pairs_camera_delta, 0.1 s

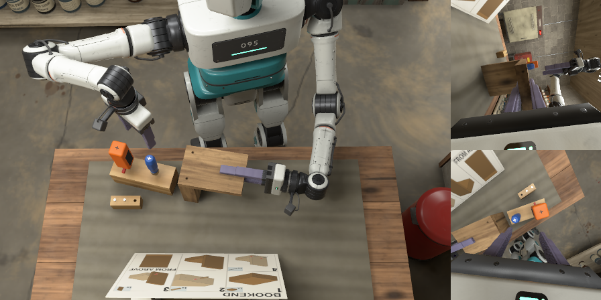R -229 -42 1256, 4 40 91, -74 -60 29, 75. L -2 61 1323, -98 -15 10, -4 -40 -92, 20. Base. Camera 1401, -3 -40 -92

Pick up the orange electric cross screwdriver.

R: position x=-31 y=+5 z=-10 rotation rx=-0.1 ry=-5.8 rz=-11.5 | L: position x=+0 y=+0 z=-1 rotation rx=-0.1 ry=-0.4 rz=+0.1 grip=-20 | base forward=+0 left=+0 turn_left=+0.0
